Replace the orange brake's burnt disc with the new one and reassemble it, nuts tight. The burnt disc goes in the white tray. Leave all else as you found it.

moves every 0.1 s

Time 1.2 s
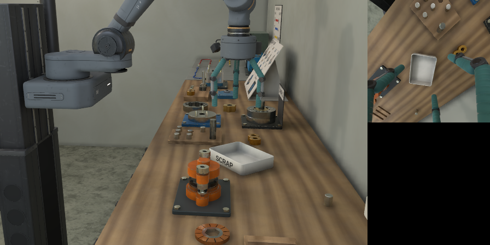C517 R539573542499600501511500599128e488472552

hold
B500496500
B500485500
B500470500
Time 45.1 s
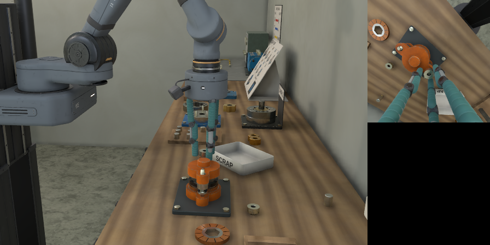C517 R513589484500600500405500531035e477470496

R500500500500557500500
R500500500500557500500
R500500500500557500500
R500500500500556500500
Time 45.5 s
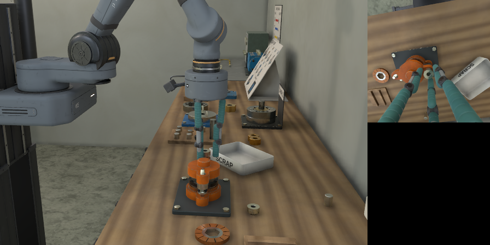C517 R513589484500600500463500593035e478470499

R500500500500556500500
R500501500500556500500
R500501500500557500500
R500500500500557500500
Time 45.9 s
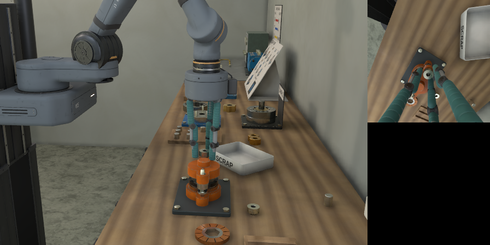C517 R513589484500600501547500588035e478471501

R499500500500557500500
R500500500500557500500
R500500500500557500500
R500500500500557500500
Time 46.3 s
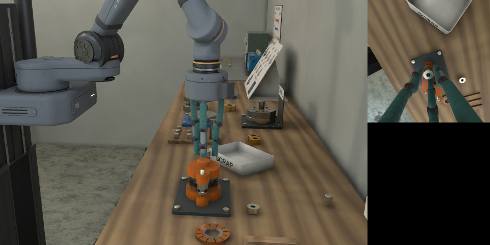C517 R513590484500600501598500520035e479472503

R500500500500556500500
R500500500499556500500
R500500500499557500500
R500500500500557500500
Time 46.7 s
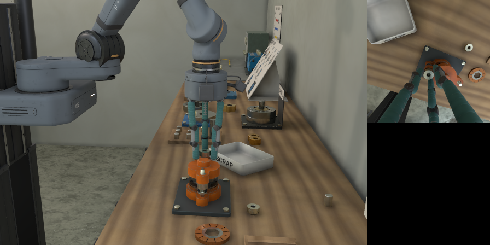C517 R513590484500600500578500438035e479473505

R500500500500556500500
R500500500500556500500
R500500500500556500500
R500500500500557500500
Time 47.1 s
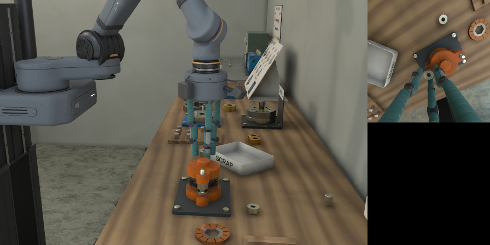C517 R513590484500600501504501400035e478474507

R500500500500557500500
R500500501500553501500
R500500500500532501500
R500500500499511500500
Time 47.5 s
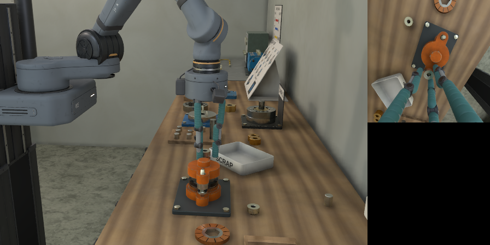C517 R513590484499600501445500417035e478475508

hold
hold
R500500500500496500465
R500500500500489500500
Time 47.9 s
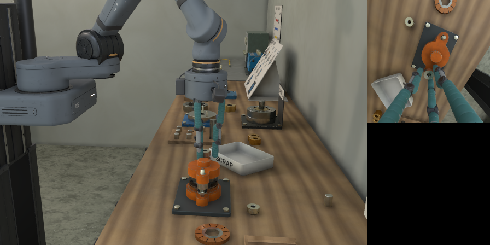C517 R513589484500600500448500414032e478475509

R500500500500470500500
R500500500500452500500
R500500500500445500500
R500500500500443500500
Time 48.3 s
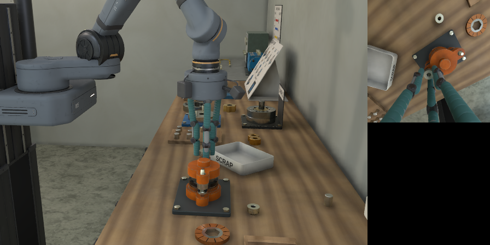C517 R513589484500600500517500402027e478474508

R500500500500443501500
R500500500500443500500
R500500500500444500500
R501500500500444501500
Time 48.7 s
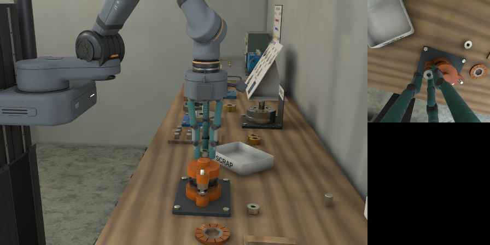C517 R513589484500600500586500450026e478473506

R501500500500443500500
R501500500500443500500
R501500500500443500500
R501500500500443500500
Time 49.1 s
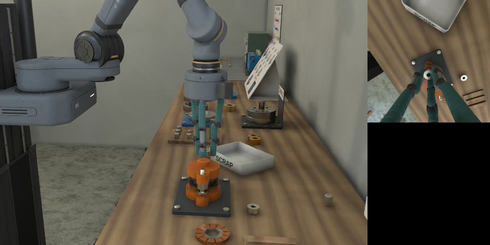C517 R513589484500600501594500534026e478472504

R501500500500443500500
R501500500500443500500
R501500500500444500500
R501500500500444500500
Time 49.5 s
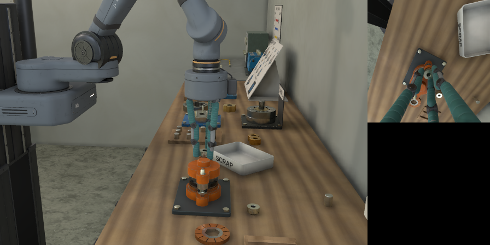C517 R513589484499600501535500594026e478471501

R501500500500443500500
R501500500500443500500
R501500500500443500500
R501500500500443500500
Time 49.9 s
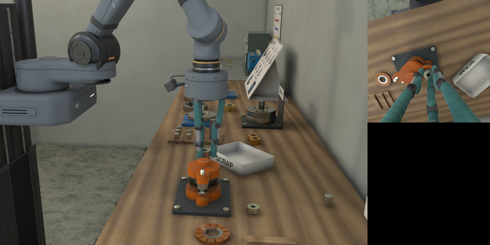C517 R513589484499600501451499587026e478470499

R501500500500443500500e499500499
R501500500500443500500
R501500500500444500500
R501500500500444499500
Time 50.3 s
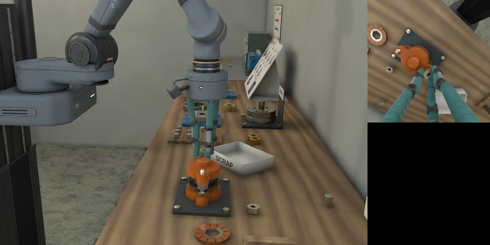C517 R512589484499600501402499518026e477470497

R501500500500443499500
R501500500500443500500
R501500500500443500500
R501500500500447500500
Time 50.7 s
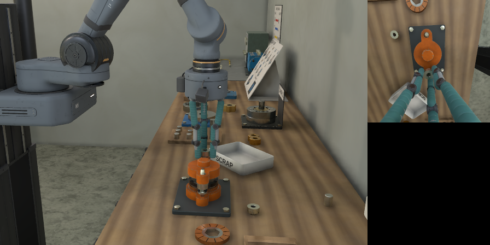C517 R512589484499600500423500437026e476470495

R501500500500468500500
R501500500500489500500
hold
hold
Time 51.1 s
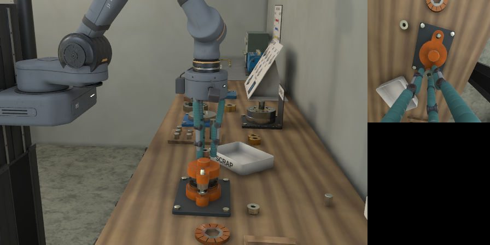C517 R512589484499600500436500423026e476471494

R501500500500505500510
R501500500500512500509
R500500500500530500500
R499500500500548500500
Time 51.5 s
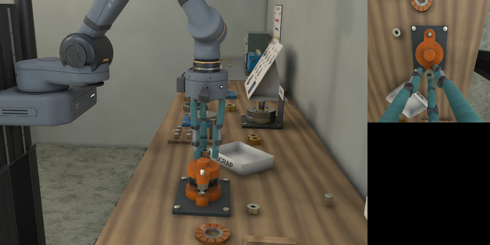C517 R513589484499600500415500448035e476470495

R500500500500555500500
R500500500500557500500
R500501500500557500500
R499500500500557500500
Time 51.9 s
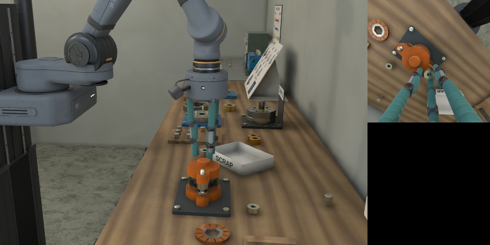C517 R513589484500600501405500531035e477470497

R499500500500557500500
R500500500500557500500
R500500500500557500500
R500500500500556500500
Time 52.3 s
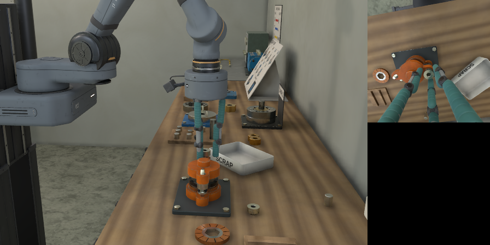C517 R513589484500600500464499593035e477470499

R500500500500556500500
R500500500500556500500
R500500500500557500500
R500500500500557500500
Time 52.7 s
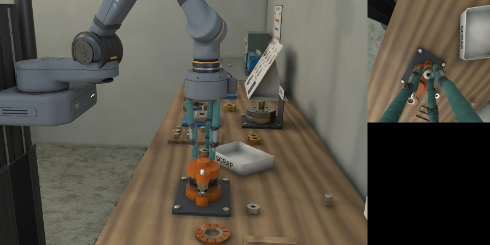C517 R513589484500600501548500588035e478471501

R500500500500556500500
R500500500500556500500
R500500500500557500500
R500500500500557500500
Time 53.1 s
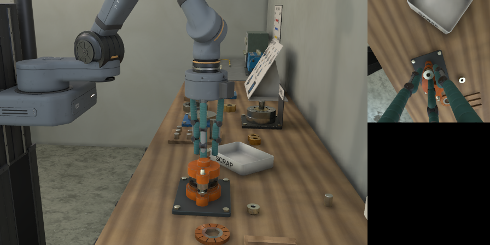C517 R513589484500600501598500520035e478472503

R500500500500557500500
R500500500500556500500
R500500500500557500500
R500500500500557500500
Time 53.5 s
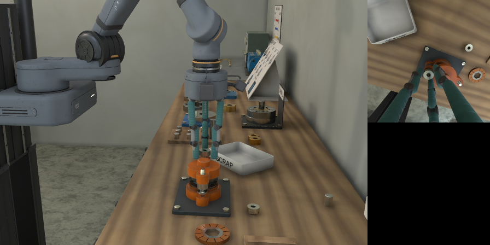C517 R513589484500600501578501438035e478473505

R500500500500557501500
R500500500499556501500
R500500500499557500500
R500500500500557500500
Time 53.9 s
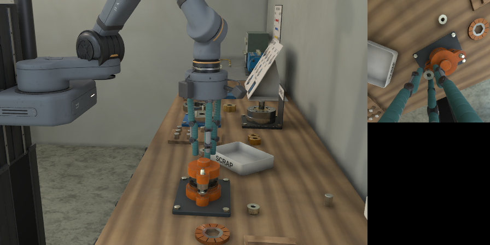C517 R513589484500600501502501400035e478474508

R500499500500556500500
R500500500500552500500
R500500500500533500500
R500500500
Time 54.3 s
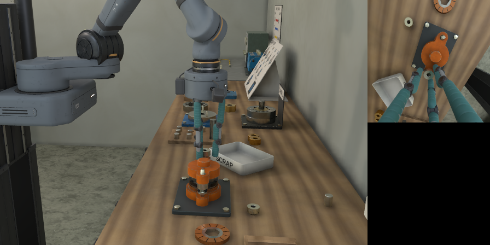C517 R513589484500600501444501417035e478475509

hold
hold
R500500500499496500465
R500500500499489500500
